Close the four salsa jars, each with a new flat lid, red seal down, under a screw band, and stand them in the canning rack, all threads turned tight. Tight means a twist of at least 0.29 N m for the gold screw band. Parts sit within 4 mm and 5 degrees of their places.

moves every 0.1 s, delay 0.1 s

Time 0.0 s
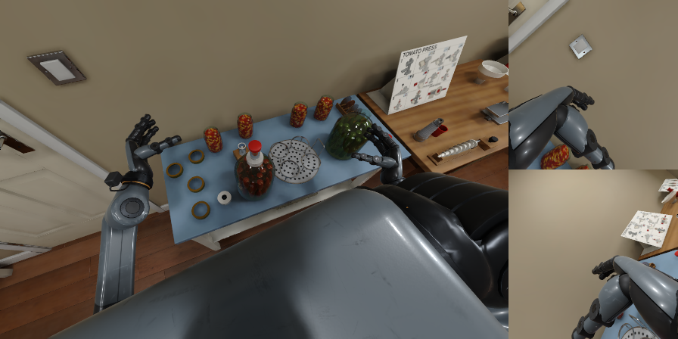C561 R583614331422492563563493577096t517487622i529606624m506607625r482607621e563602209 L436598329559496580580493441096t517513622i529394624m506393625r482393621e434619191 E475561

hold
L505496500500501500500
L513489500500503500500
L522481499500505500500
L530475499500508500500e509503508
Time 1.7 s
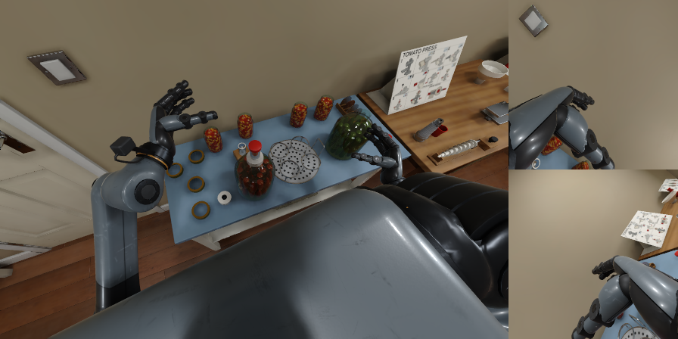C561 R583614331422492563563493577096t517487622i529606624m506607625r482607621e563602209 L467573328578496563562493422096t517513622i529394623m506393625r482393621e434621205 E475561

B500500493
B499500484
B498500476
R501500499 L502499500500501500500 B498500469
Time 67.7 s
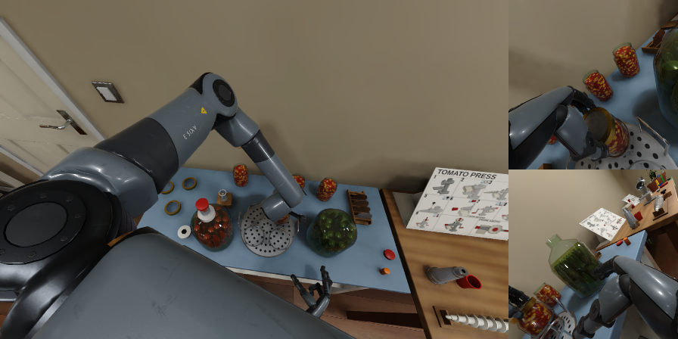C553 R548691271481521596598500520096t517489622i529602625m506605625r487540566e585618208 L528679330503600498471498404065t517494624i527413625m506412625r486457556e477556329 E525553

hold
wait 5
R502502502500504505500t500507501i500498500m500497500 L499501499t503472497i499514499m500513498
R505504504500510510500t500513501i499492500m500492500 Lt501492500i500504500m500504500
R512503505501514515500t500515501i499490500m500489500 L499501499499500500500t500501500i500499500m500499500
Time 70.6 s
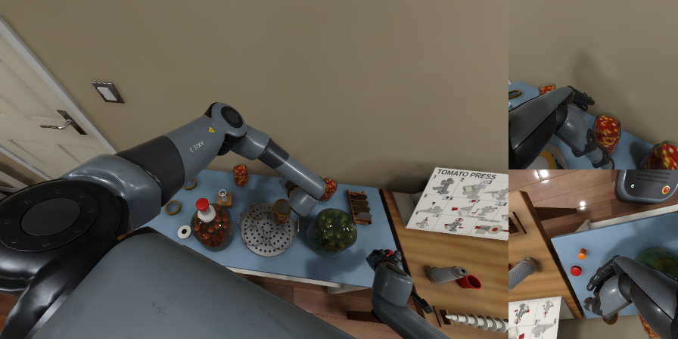C553 R622675285581524553469595505013t517532624i525562625m506562625r487540567e611591192 L545670355546579540565501424096t517511622i529395624m506395625r487460567e481570325 E525553

R513495524513522517500
R511497525512521517500
R509498527512521518500
R507499530512522518500
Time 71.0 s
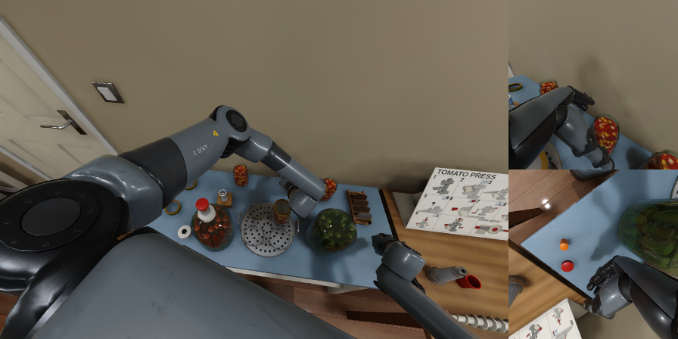C553 R628674294587538531453580536014t517531624i525563625m506562624r487540567e610594197 L545671356548576543568499427096t517511622i529395624m506395625r487460567e483570324 E525553

R505500532511522518500
R503502533510522518500
R502503534509522518500
R501503535509522519500
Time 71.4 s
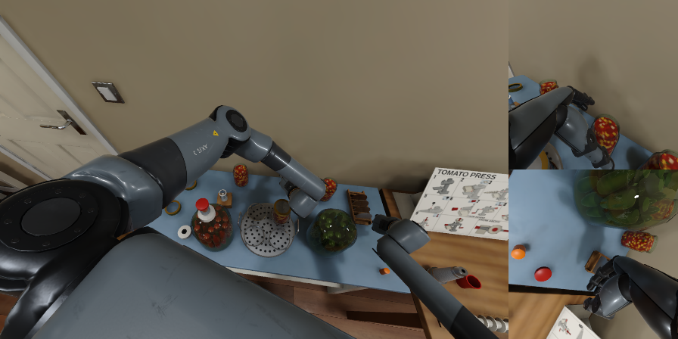C553 R630675307581558509451558565014t517531624i525563625m506563624r487540567e606601206 L545671356548576543568499427096t517511622i529395624m506395625r487460567e483570324 E525553

R500503536508522519500
R499504536507523519500
R499504534507523519500
R499504533507523519500
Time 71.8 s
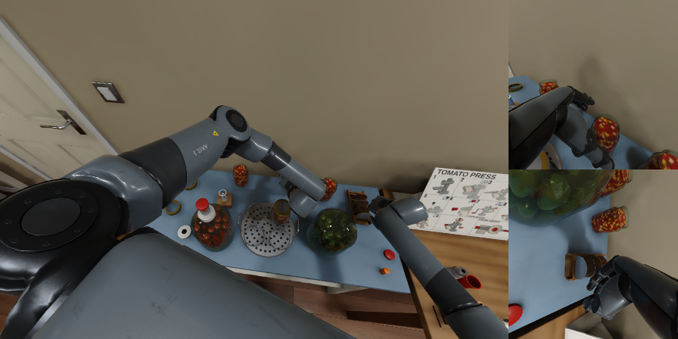C553 R630678322561579492464536586014t517531624i525563625m506562624r487540567e601606222 L545671356548577543568499427096t517511622i529395624m506395625r487460567e483570324 E525553

R500503531507522519500
R501501529507522519500
R502500526508522519500
R502500522508520518500
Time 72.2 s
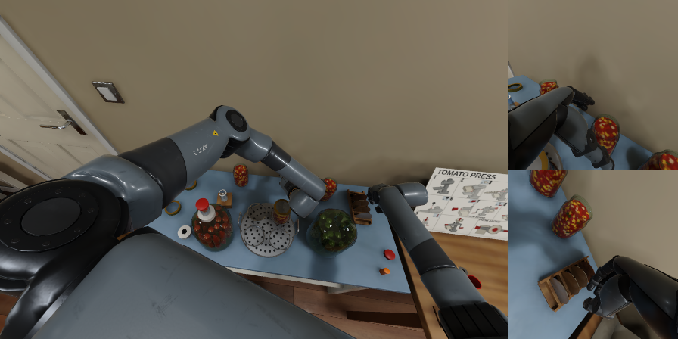C553 R629680336530594485488519597014t517531624i525563625m506563624r487540567e595605238 L545671356548577543568499427096t517511622i529395624m506395625r487460567e483570324 E525553

R502499517509518516500
R502498512508514512500
R502498507506509508500
R501498504503504504500
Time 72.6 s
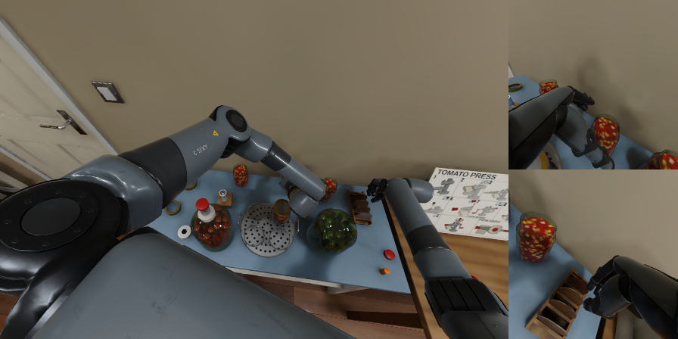C553 R628680345501600493514507599014t517531624i525563625m506563624r487540567e591603247 L545671356548577543568499427096t517511622i529395624m506395625r487460567e483570323 E525553

hold
hold
hold
R495509500 L497509506
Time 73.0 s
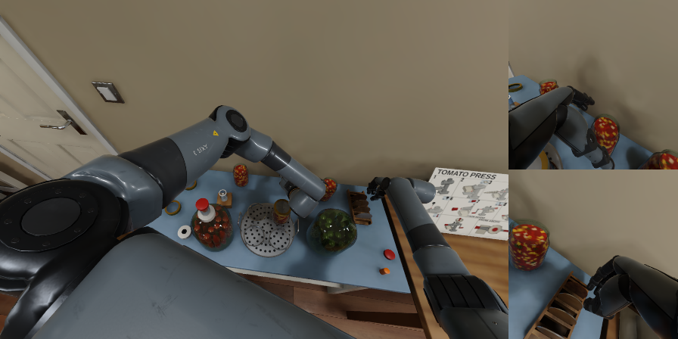C553 R628680346499600494515506599014t517531624i525563625m506563624r487540567e591602247 L545671356548577543568499427096t517511622i529395624m506395625r487460567e483570324 E525553

R490518500500499499500 L495518511
R490521501500498499500 L497523513
R494520501 L500524514e510515489
R497518501 L505522512e515515486
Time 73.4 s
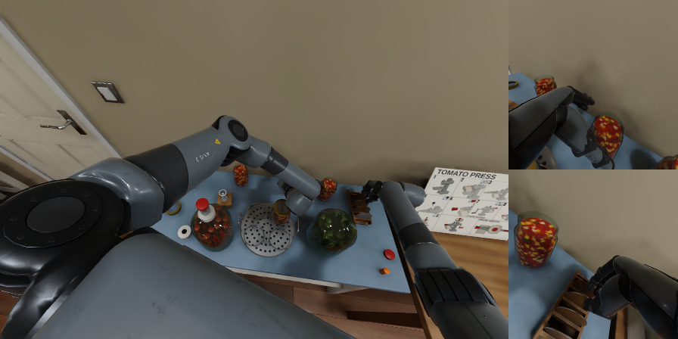C553 R625687346499600494514506599014t517531624i525563625m506563624r487540567e589603250 L544679360548577543568499427096t517511622i529395624m506395625r487460567e483575322 E525553

R499515500 L509519510
R500508499 L509517508
L508515507
Rm500503502 L505509505
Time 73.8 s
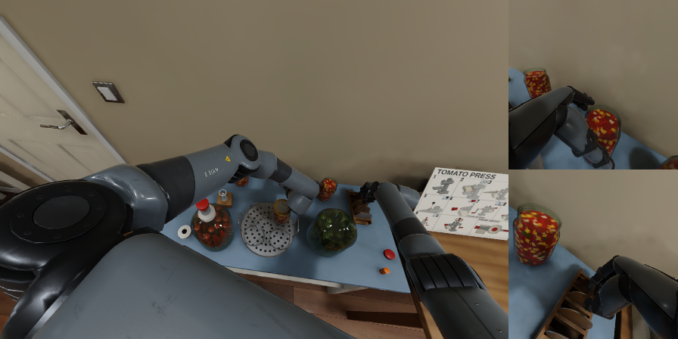C553 R625690347500600496514504599013t517531624i525563625m506561623r487540567e586600256 L547687365548576543568499427096t517511622i529395624m506395625r487460567e489583315 E525553

L502504502
hold
Rm500504502
L501500501t500497501i500502501m500502500
Lt500492501i499508501m500508500
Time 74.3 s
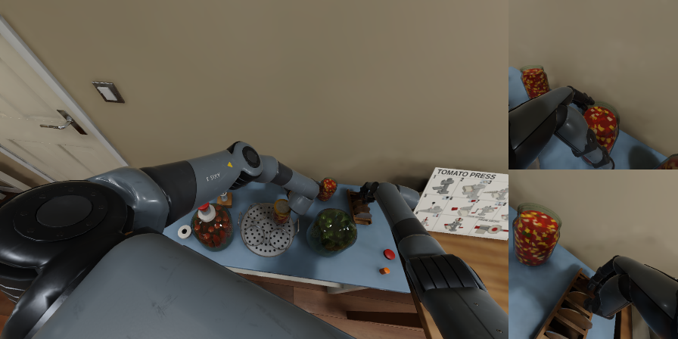C553 R625690347500600496514504599014t517531624i525563625m506561624r487540567e586600256 L548689366548576543568499427096t517511622i529395624m506395625r487460567e490585313 E525553

Rm500504502 Lt500488501i499512501m500511500
Lt500488500i499511500m500511500
Rm500505502 Lt500489500i499510500m500511500
Lt500501500i499510500m500512500
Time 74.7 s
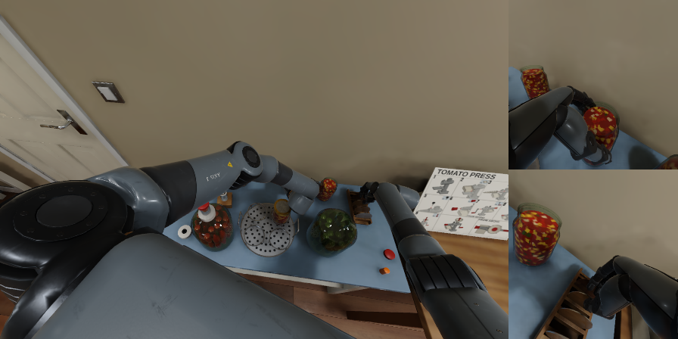C553 R625690347500600496514504599014t517531624i525563625m506561624r487540567e586600256 L548689366548576543568499427077t517500624i528408625m506406625r487460567e490585313 E525553

Li500498500m500512500
Lt500488500i500501500m500501499
Rm500505502 Lt501470499i500507500m500504499r500500497
Lt502457495i499516500m500512498
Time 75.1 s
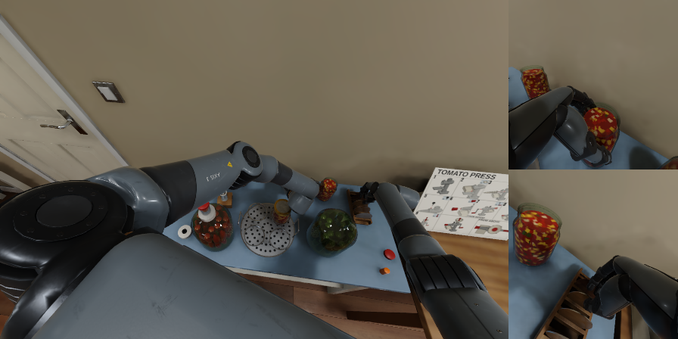C553 R625690347501600496514504599014t517531624i525563625m506561624r487540567e586600256 L548689366548576544568499427073t517501623i528410625m506413625r487460567e490585313 E525553

L500499502t503459494i499519500m500518497r500500497
Rm500505502 L499490502m500519497r500500497
L499480502i498520499r500500497
L501471500r500500497
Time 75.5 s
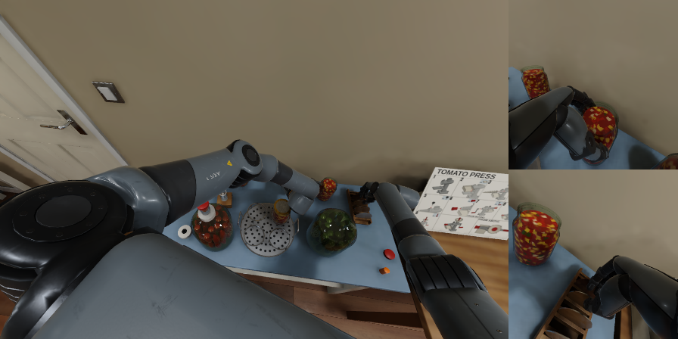C553 R625690347501600496514504599014t517531624i525563625m506562625r487540567e586600255 L548686365548577543568499427069t514495624i528409625m506410625r487460562e489581316 E525553

R498506496m500506502 L502465494500501500500t506461493r500500497
L504460485500502500500
L505459476500503500500r500499498
L505461468501503500500
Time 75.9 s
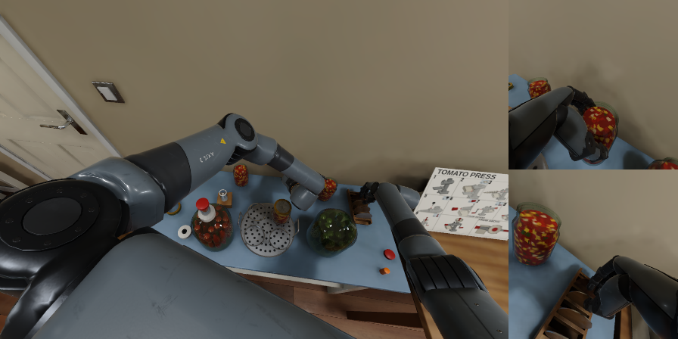C553 R625690347501600496514504599014t517531624i525563625m506562625r487540567e586600255 L548673362548577542567499426069t515495624i528409625m506410625r487460559e487571322 E525553

L504464462501502500500
L501468459500502500500t506461494r500499499
L498470457
L493475455
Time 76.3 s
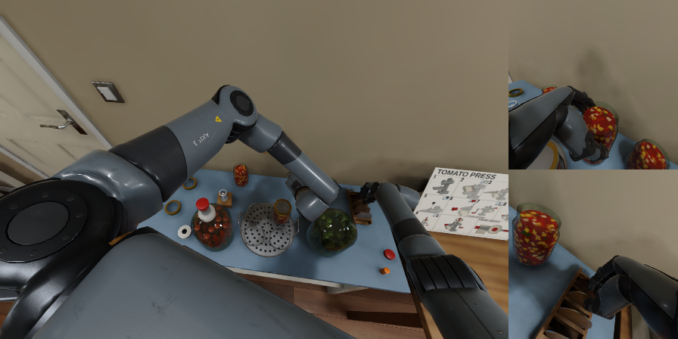C553 R625690347500600496514504599014t517531624i525563625m506562625r487540567e586600256 L549656343550576541564500423069t515495624i528409625m506410625r487458557e487556325 E525553

L490481454
L486487452500501500500
L484494452
L486504452500502500500
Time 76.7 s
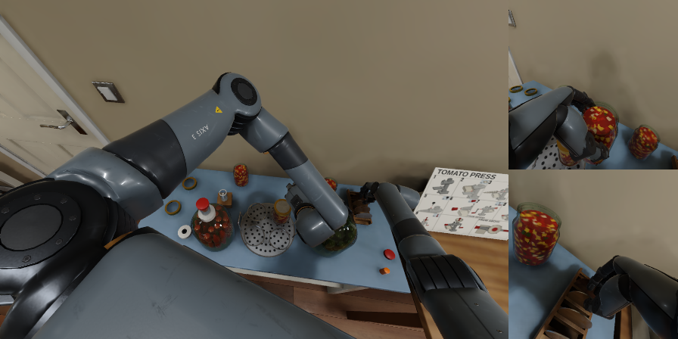C553 R625690347500600496514504599014t517531624i525563625m506562625r487540567e586600256 L545649325550577540563500422069t516495624i528409625m506411625r487458557e489554324 E525553

L489512452500503500500
L494520453500505500500t506461494r500499499
L499526456500506500500
L505531461500507500500
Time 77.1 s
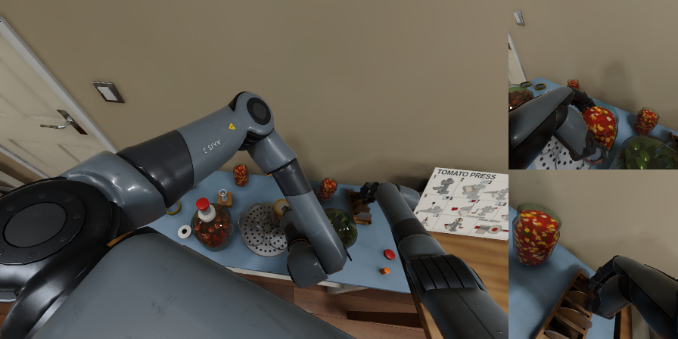C553 R625690347501600496514504599014t517531624i525563625m506562625r487540567e586600256 L540654304552577538559500419069t516495624i528409625m506411625r486458557e496562319 E525553

L508536466500508500500e512536475
L509540473499507500500e499543479
L508541480499506500500e487547483
L504535489e484539487
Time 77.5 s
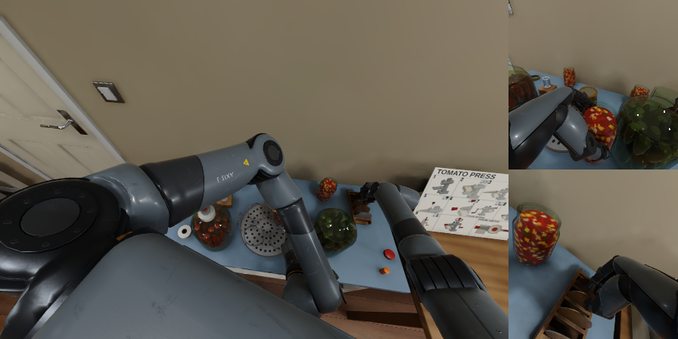C553 R625691347500600496514504599014t517531624i525563625m506563625r487540567e586600256 L543672287556577532549500413069t517496624i528409625m506411625r486457556e499584307 E525553

L502528495500502500500e485529490
L501522498e487522493
Rm500505501 L500516500
L500513501
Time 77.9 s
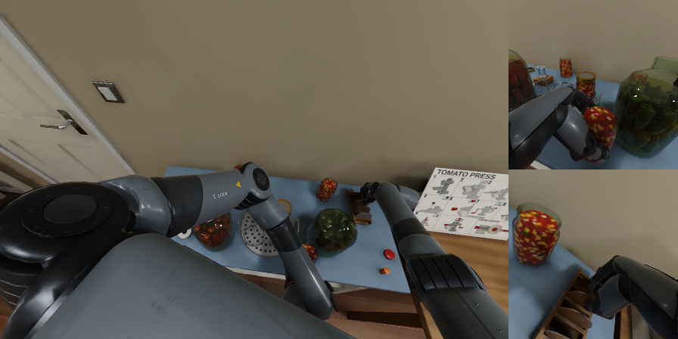C553 R625690347501600496514504599014t517531624i525563625m506562625r487540567e586600256 L544684284557577531547500412069t517496624i528409625m506411625r486457556e495593303 E525553

L500511501
L500506501
hold
hold
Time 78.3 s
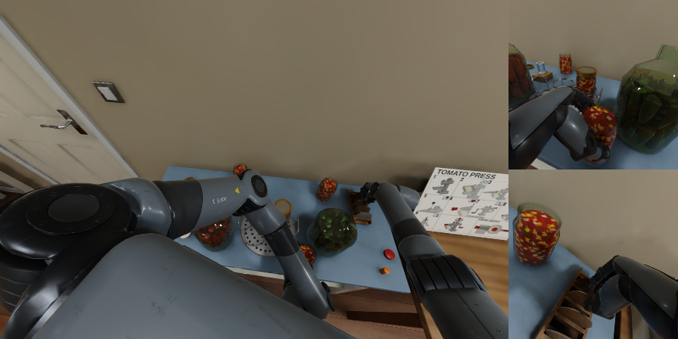C553 R625690347501600496514504599015t517531624i525563625m506563624r487540567e586601256 L544688285557576531547500412069t518496624i528409625m506411625r486457556e494596301 E525553

Rm500504502
L501499501
Rm500504502
Rm500504502
hold
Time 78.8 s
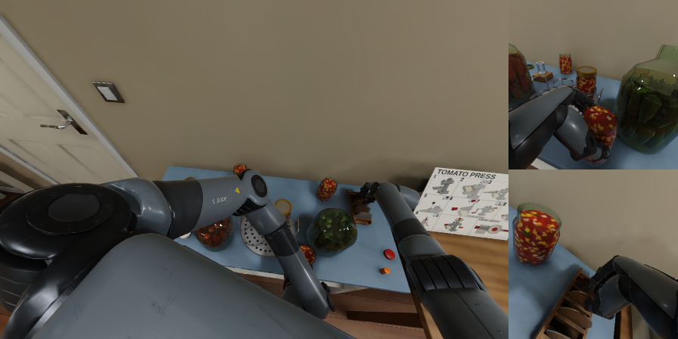C553 R625690347501600496514504599015t517531624i525563625m506563625r487540567e586601256 L544688284557577530547500412069t518496624i528409625m506411625r486457556e494595301 E525553

L500499501
Rm500504502
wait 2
Rt500501500i500499500m500503502 Lt504463495m500518497
Rt500506500i499494500m500496501 L501502501t502482499i499509500m500509499
Rm500495500 L502503502t500501500i500499500m500500501
Rt500506500i499494500m500494500 L502503502m500499500
Rt500506500i499494500m500495500 Lt500501500i500498500m500498500
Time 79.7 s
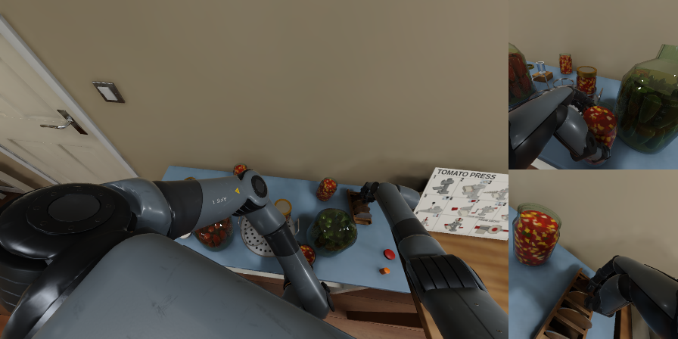C553 R625690347501600496514504599006t517535624i524558625m506558625r487540567e586600256 L544688285557576531547500412071t518497623i528408625m506410625r486457556e494596301 E525553

Rt500504499i499494499m500496500 Lt500501500i500498500m500498500
Rt500505498i500497498m500499499 L500500500t500502500i500497500m500497500
Rt501516494i499494497m500496497r500500498 L493491497t500509500i501492500m500492500r500502504
R498504498t504528487i499488494m500491495r500500497 L487481494i501495501m500492500r500501505
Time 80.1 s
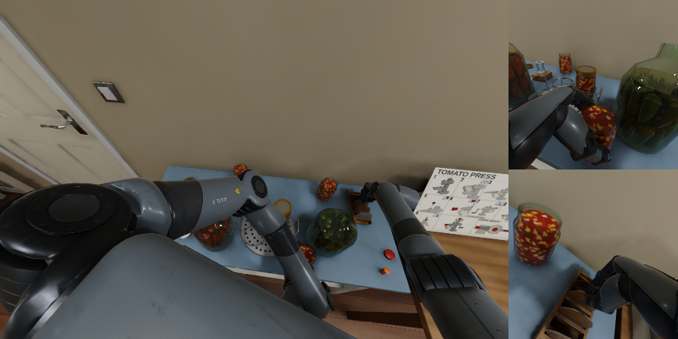C553 R625691347500600496514504599000t517537624i524553625m506552624r487540567e586600256 L544689284557576530547500412077t517500623i528406625m506408625r486457556e494596301 E525553

R498500498t505534482i499483492m500487493r500500497 L484475493t500504500i500497500r500501505
R499494499r500500497 L481472493499500500500i500501500r500501505
R499482500m500486492r500500497 L478472499496497502500i500500499r500501505
R500471500t504526488i499486494m500489494r500500497 L475475509492494506500i500495498r500501504
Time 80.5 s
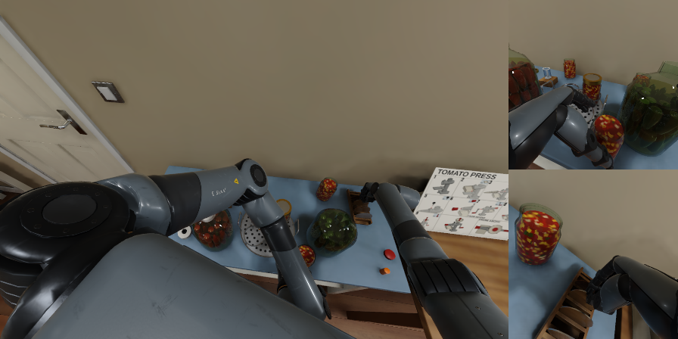C553 R624690346500600495514505599000t516541623i524553624m506553623r487540563e587602253 L537678281557577529546499411090t517507624i528402626m506400625r487459562e493590306 E525553

R500465501t504524489i499487494m500490494r500500497 L470482527486491510500
R498464502499499500500t505527487i499485493m500488494r500500497 L467490544481488513500
R490465505496494496500t505530484i499483492m500487492 L466494553479487514500
R478467508493488492500t506532483m500486492r500501498 L467495555478487515500
